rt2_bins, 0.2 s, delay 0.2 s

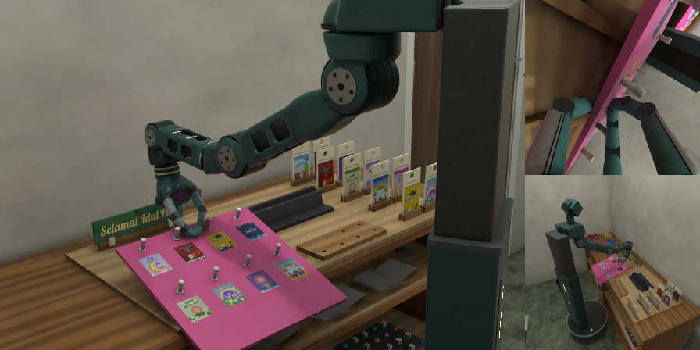R 499 -107 98, -64 40 -65, -55 34 76, 4, tips 0 -20 152, 4 2 150, -5 3 151. Base. Camera -238 1091 676, 40 -86 -30, -91 -41 -4

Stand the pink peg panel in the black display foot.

0 128 129 131 127 127 128 156 128 128 128 128 128 128 128 128 128 128 128 128
